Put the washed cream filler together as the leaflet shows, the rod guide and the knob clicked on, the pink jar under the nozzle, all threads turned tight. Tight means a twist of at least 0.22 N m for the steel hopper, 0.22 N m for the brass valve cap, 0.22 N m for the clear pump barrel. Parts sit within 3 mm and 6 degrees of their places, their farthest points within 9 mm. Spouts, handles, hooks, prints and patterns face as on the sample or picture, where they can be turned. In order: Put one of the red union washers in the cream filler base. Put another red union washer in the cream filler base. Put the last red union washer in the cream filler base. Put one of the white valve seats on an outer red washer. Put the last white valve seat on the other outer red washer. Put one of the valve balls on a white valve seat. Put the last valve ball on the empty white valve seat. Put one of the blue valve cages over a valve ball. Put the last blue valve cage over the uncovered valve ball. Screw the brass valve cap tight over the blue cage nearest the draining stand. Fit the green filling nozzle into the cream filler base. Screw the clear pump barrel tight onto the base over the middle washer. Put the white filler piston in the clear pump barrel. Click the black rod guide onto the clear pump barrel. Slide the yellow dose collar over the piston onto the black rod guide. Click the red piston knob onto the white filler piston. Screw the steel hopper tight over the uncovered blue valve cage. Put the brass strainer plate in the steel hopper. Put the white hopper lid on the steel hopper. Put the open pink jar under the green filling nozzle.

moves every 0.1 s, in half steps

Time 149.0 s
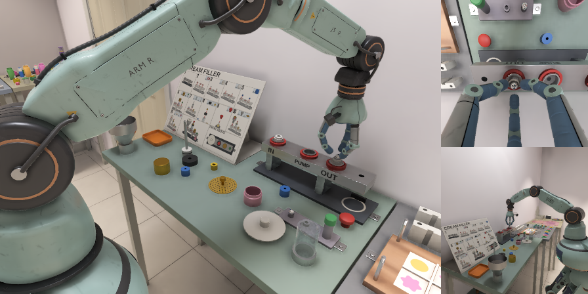C528 R578587416500600501475500597025t500479646i517510646m482510647e504496377

R440494457
R432530451
R432554451
R436562453
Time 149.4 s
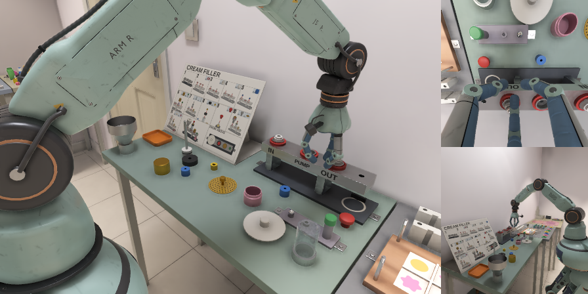C528 R564592406501600501475499597026t500479646i518510646m482510647e496483373

R441566455
R444568458
R449568463499502502500
R453564467
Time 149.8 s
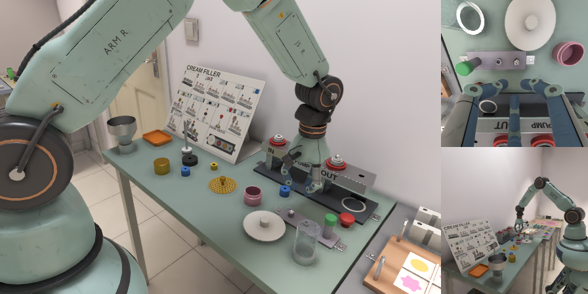C528 R551606397500600501476499597026t500479646i518510646m482510647e495481372

R468548478
R483528488
R493514495
R498504499
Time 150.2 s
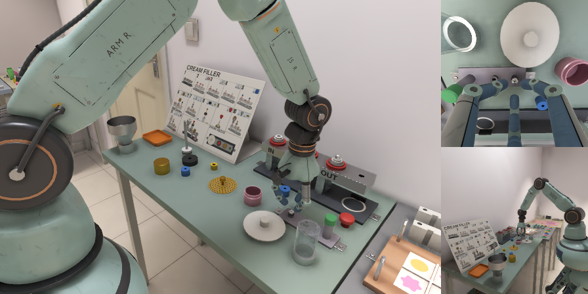C528 R547613393500600500476500597026t500479646i518510646m482510647e496483372

hold
hold
R500506500
R499514502
R499524502
